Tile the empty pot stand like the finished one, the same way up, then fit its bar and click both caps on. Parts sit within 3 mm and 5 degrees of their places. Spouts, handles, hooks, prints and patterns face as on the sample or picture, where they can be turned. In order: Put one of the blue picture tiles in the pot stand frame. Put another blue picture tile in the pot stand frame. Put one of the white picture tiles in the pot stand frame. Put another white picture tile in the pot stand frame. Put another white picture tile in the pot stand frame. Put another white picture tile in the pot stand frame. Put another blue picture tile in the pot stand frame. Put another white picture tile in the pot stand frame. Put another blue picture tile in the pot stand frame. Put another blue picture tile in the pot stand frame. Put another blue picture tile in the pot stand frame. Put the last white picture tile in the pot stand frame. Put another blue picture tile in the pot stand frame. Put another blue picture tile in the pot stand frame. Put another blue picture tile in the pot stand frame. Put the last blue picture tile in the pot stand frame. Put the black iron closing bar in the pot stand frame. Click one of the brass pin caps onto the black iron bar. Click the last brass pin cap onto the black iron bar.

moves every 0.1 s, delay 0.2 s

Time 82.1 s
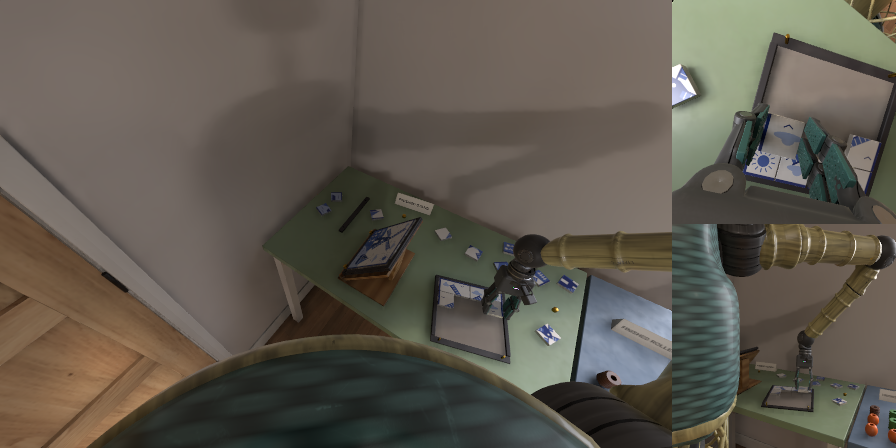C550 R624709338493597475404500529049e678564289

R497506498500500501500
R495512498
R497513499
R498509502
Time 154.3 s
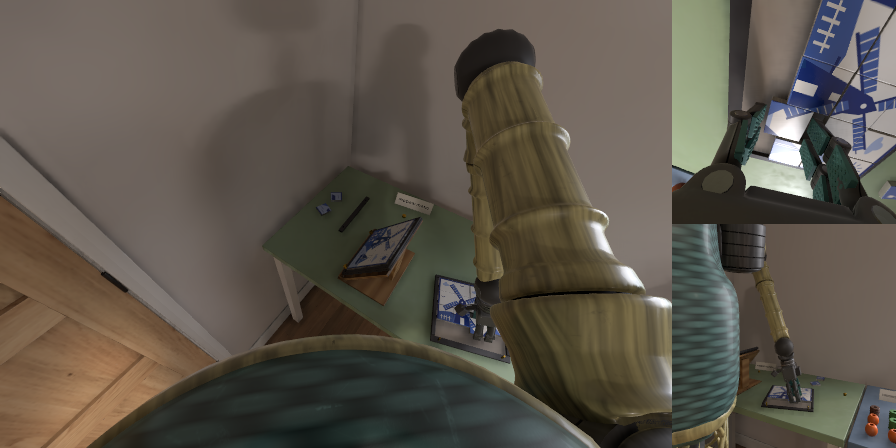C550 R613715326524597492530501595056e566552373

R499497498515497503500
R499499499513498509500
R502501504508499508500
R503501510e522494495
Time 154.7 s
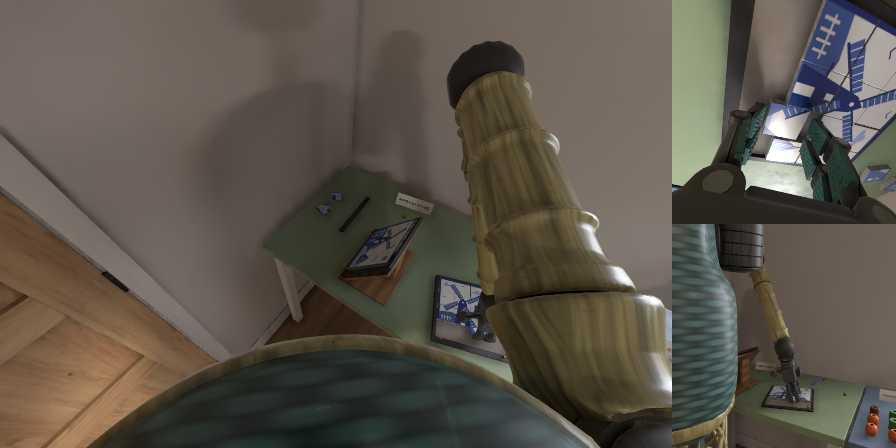C550 R614713325522597510526484595056e566556374

R501499511
R500498508
R501499505
R502500503
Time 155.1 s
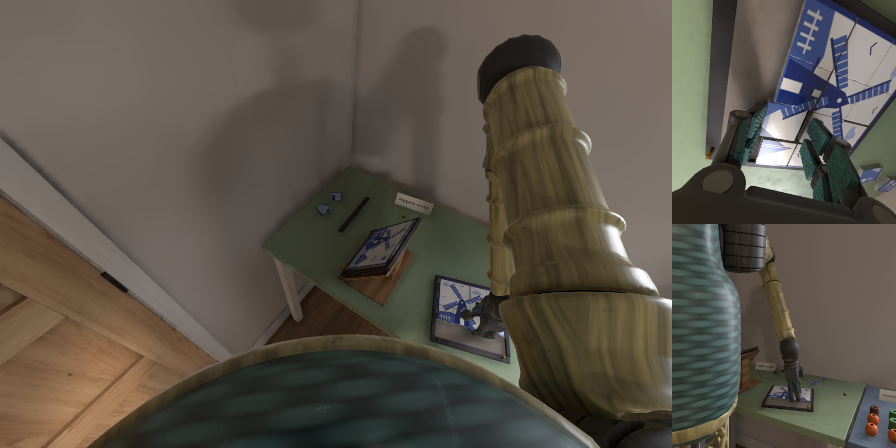C550 R614714329518597515526481595056e577553372

hold
R500500501501500500500
hold
hold
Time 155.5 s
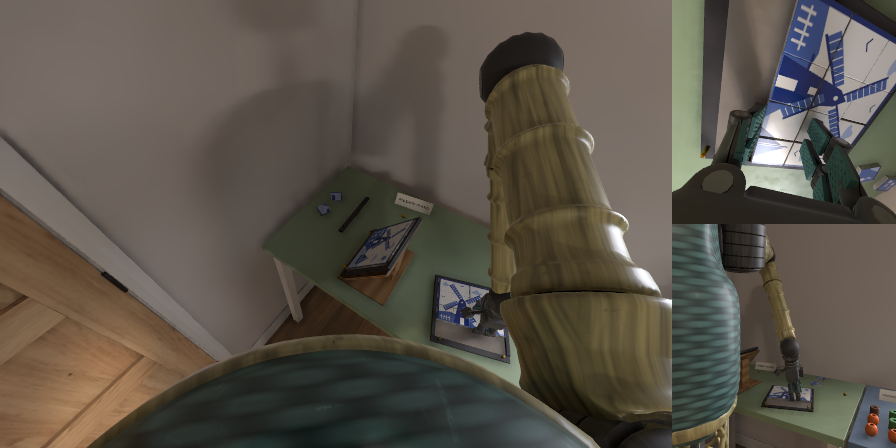C550 R614714330517597515526481595056e576552372

R499499498
R499498497
R499495498
R500492500
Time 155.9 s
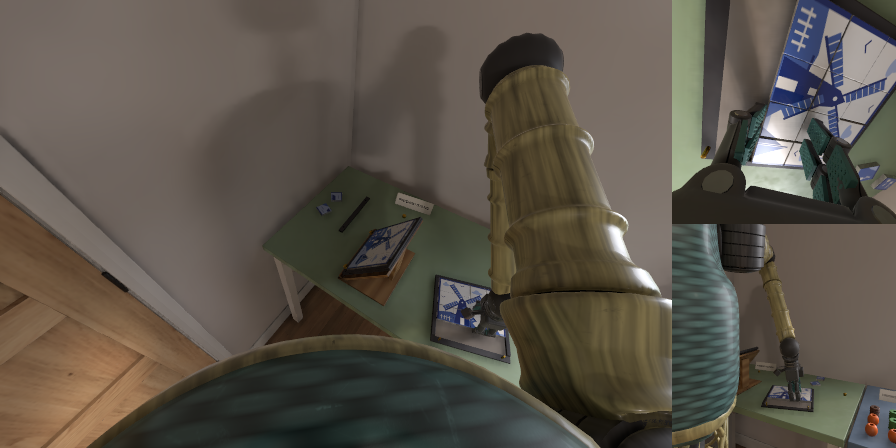C550 R614714329517597516526480594056e576552372

R503486505500501501500
R508480511499501502507
R516477521499501503500
R523478530499501505500
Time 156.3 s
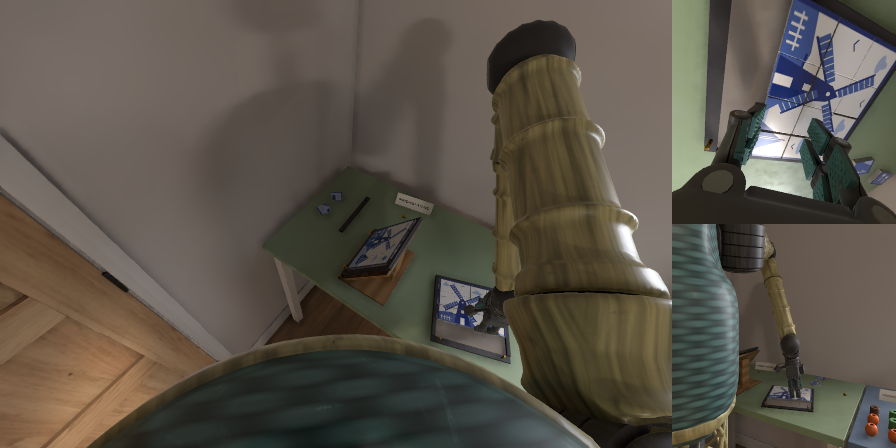C550 R615709331517597515527480594056e578548371

R529483538499502507500
R533488543498502507500
R532493541498501507500
R528496538499501506500
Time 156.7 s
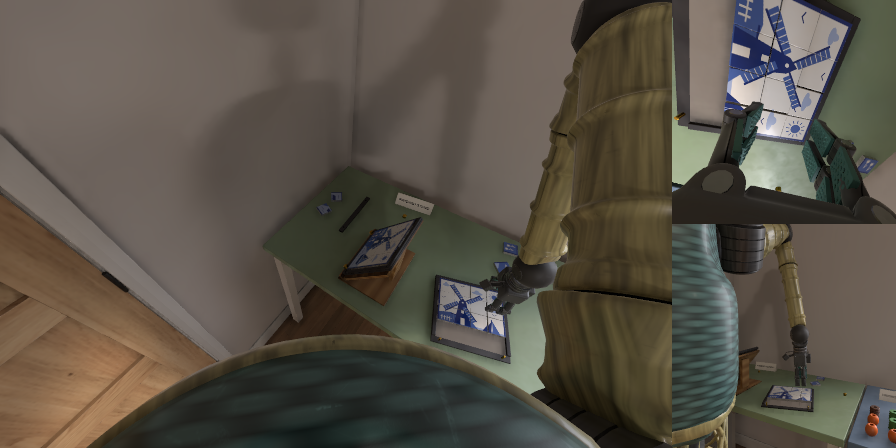C550 R625701345509599514531484594063e596530361

R526498535500502506500
R525498534500502506500
R525498533500501506500e561514454
R526498534499501506500e550519461
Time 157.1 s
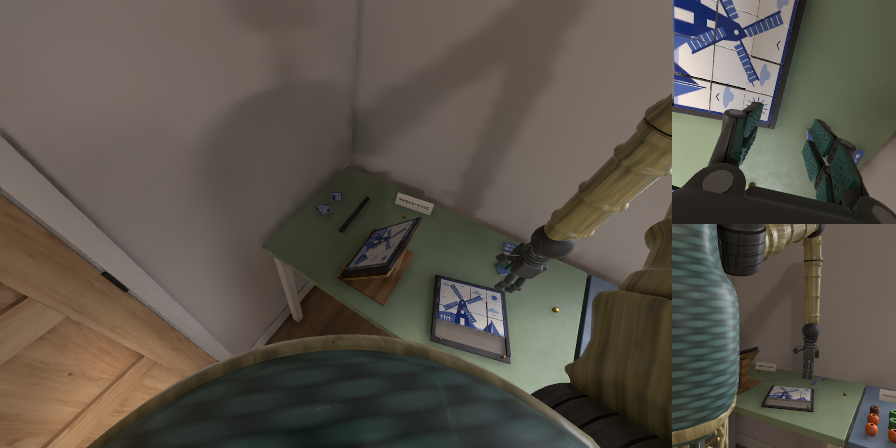C550 R639700363498599511534490594063e635525335

R528499540499501507500e546528465
R532500547499501508500e545540467
R534503548500502509500e538547474
R534506546500502508500e527550485
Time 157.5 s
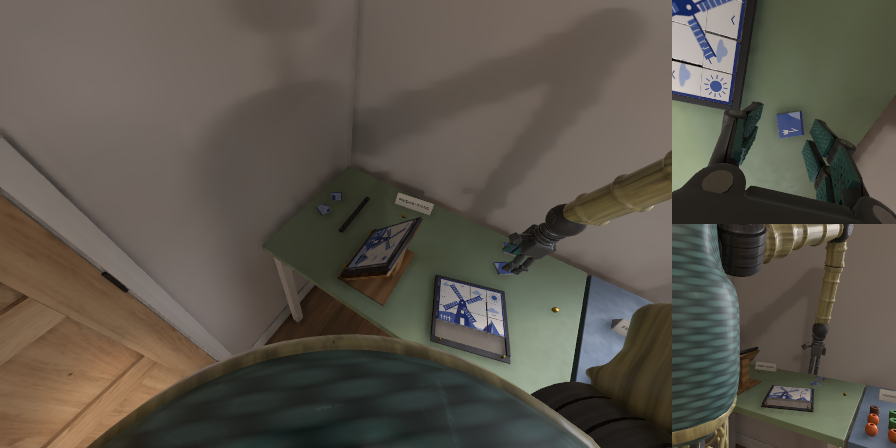C550 R650700378489599510535495593063e651532322

R529511540500501507500e515548498
R522515533500500506500e502539510
R512516523501500503500e497530513
R504514513501501501500e497523510
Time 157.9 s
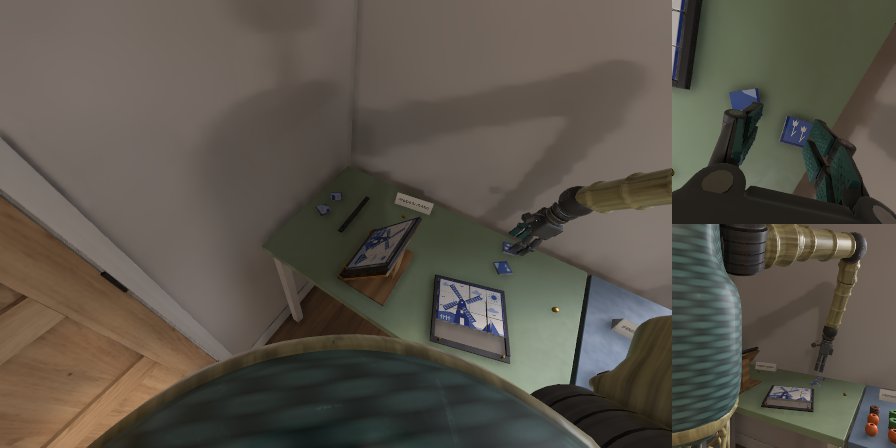C550 R664705397476597508537501593063e661556317

R498509505e499517505
R494504501e500512502
R492500500501499499500e500511503
hold
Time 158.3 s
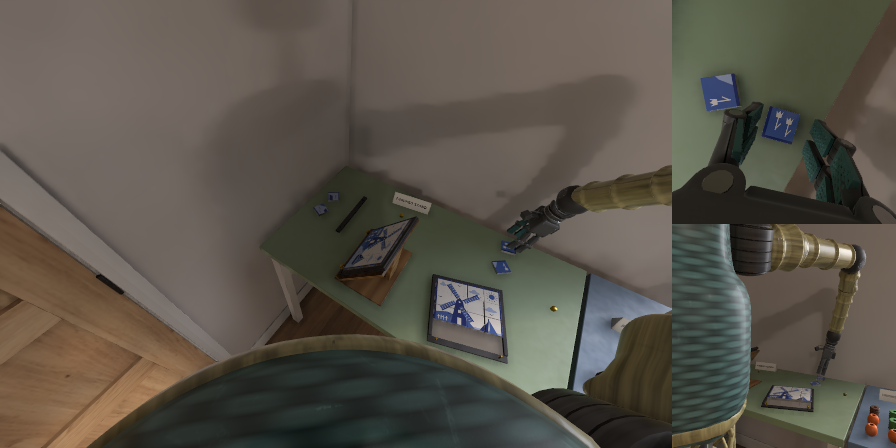C550 R662711401475596509538502592063e655561320

hold
R494497499
hold
hold
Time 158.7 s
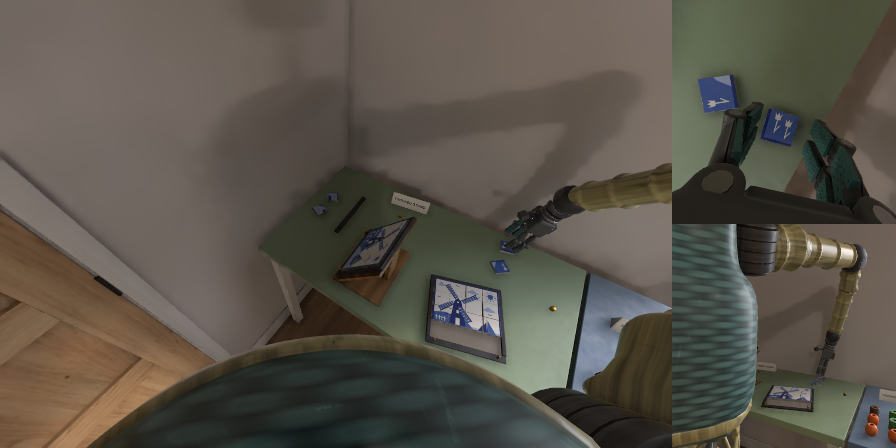C550 R659711401475596509537501593063e651559320

R497500498
R496500498
R496500498
R497501499
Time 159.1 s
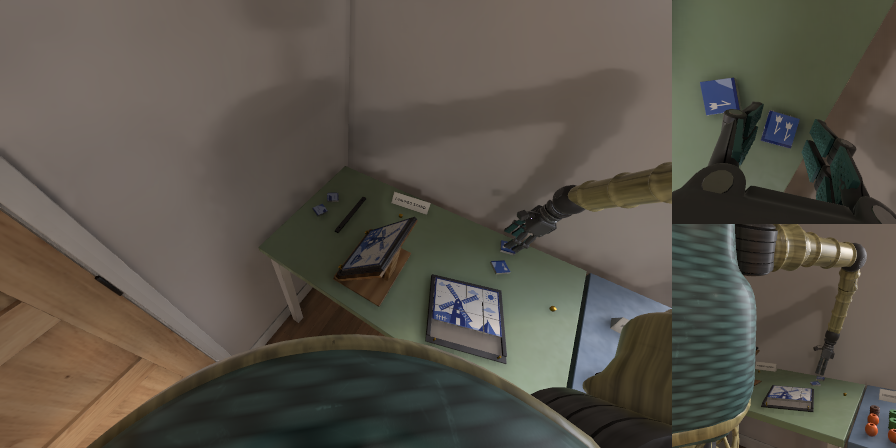C550 R659711400475597509537501593063e653559320

hold
hold
hold
hold
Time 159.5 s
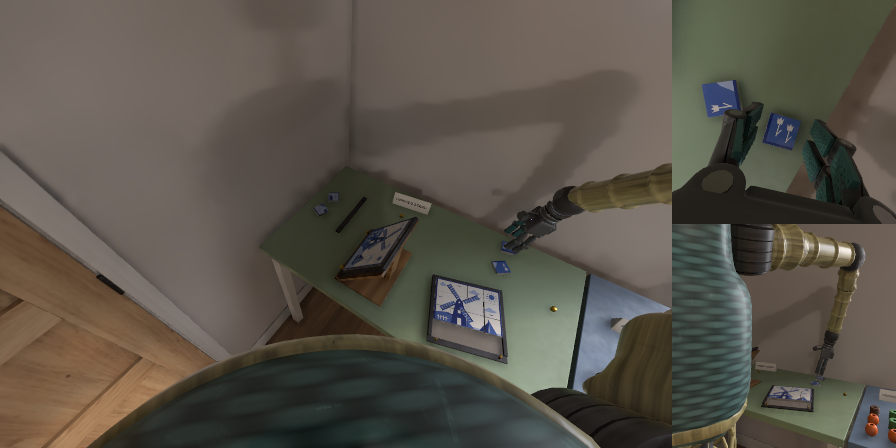C550 R660711401476597509537501593063e655559320

hold
hold
hold
R501502500
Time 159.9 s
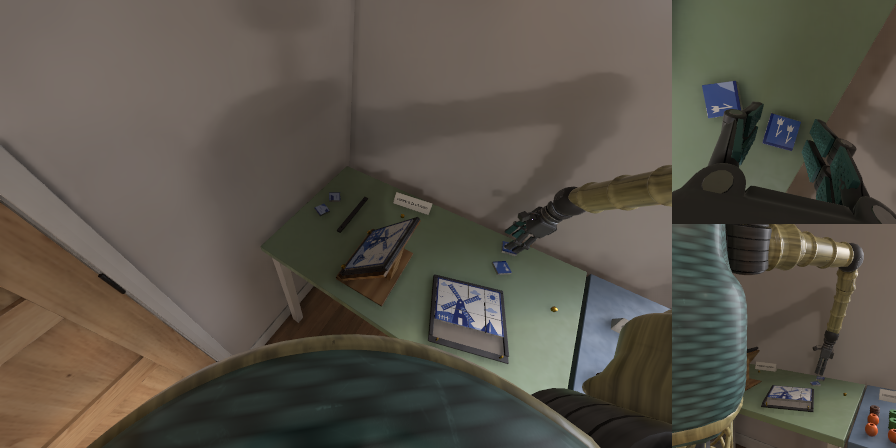C550 R663710401476597509537501593063e658561321

R503502500
R503502500
hold
R501501500
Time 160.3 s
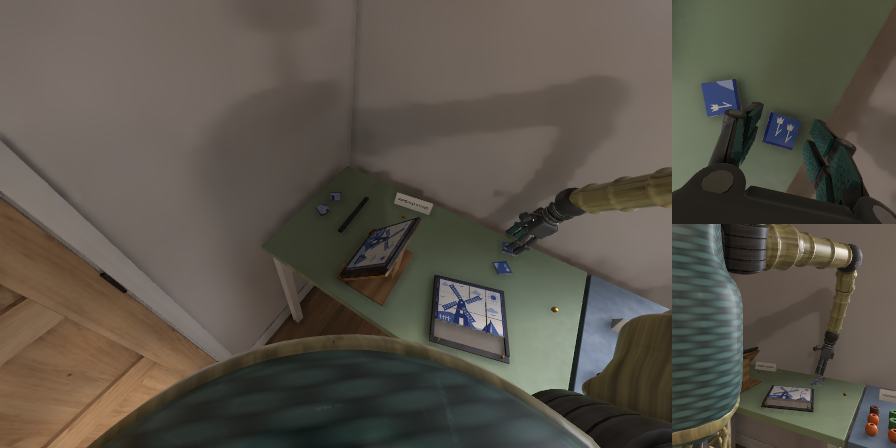C550 R665711401476597509537501593063e660562321

hold
hold
R500508499500501500500
R500515499
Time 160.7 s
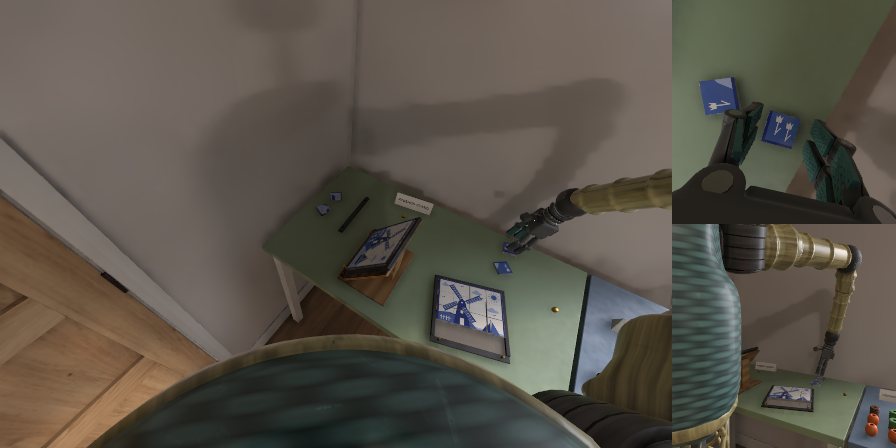C550 R666711401476597509537501593063e661563321

R499517499
R499514500501500500481
R499508500
R499502500
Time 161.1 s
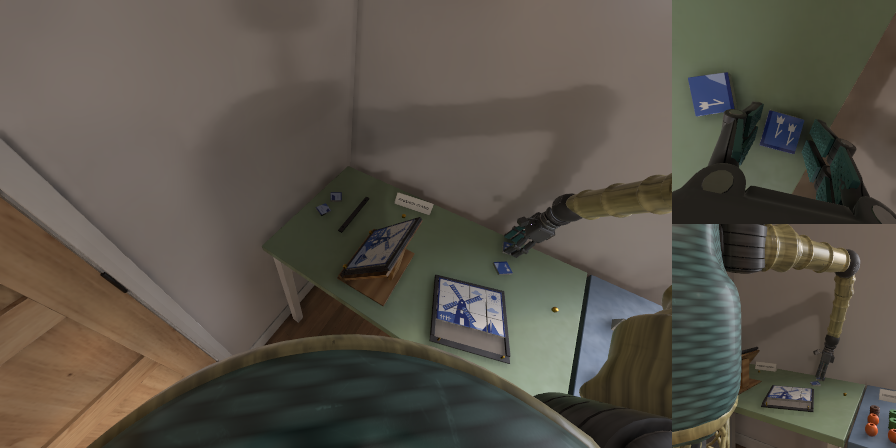C550 R666718401475596509538501593063e660569322

hold
hold
R498498500500500500494
hold
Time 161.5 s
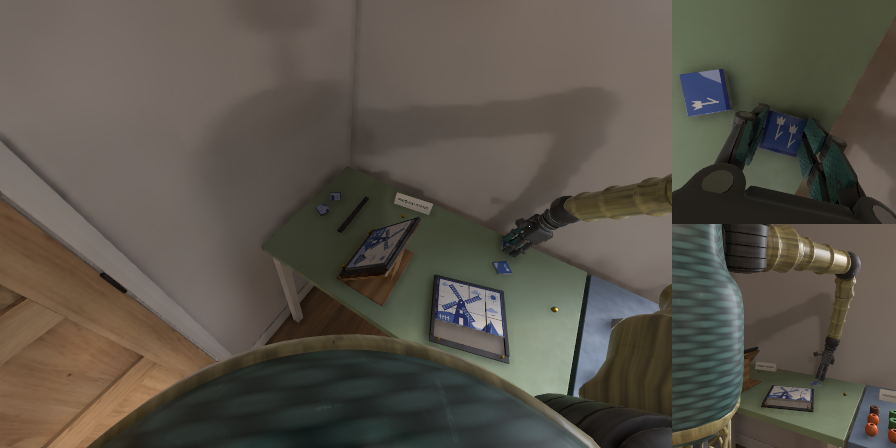C550 R665719401475596510538500592049e658569323

hold
hold
R497499499
hold
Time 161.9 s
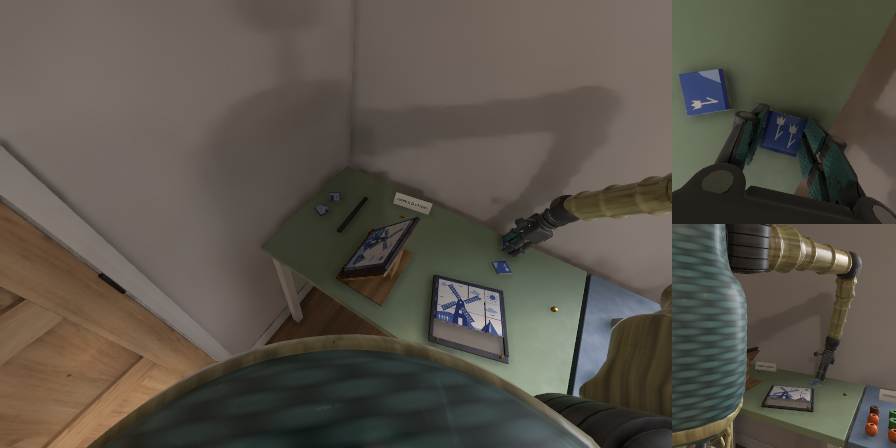C550 R664719401475596510538501592049e656568322

R496497499
R495496499
R495497499
hold
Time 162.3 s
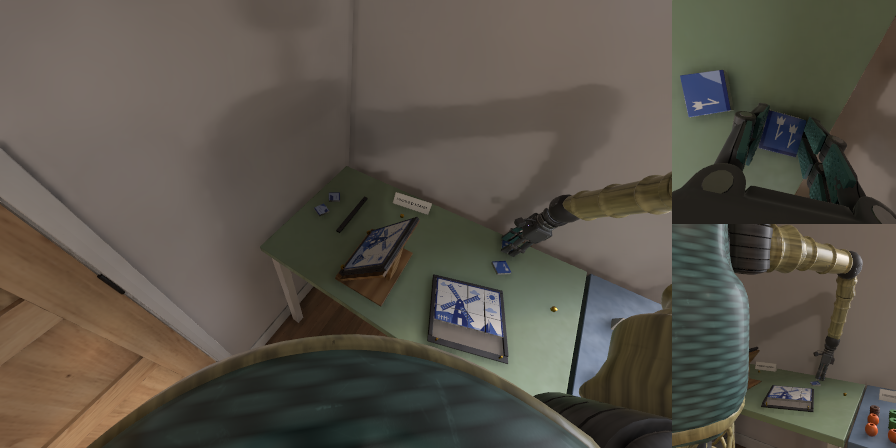C550 R662719401475596510538501592049e655567322

hold
hold
R498496499
R498492499
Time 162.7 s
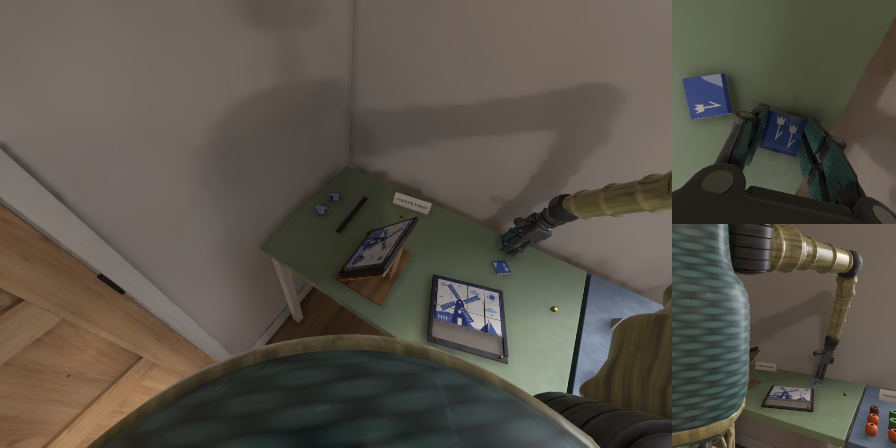C550 R662718401475596510538501592049e655566322

R497484497500502500500
R495477494500504500500
R489473488499506500500e509486484
R483473483499508499500
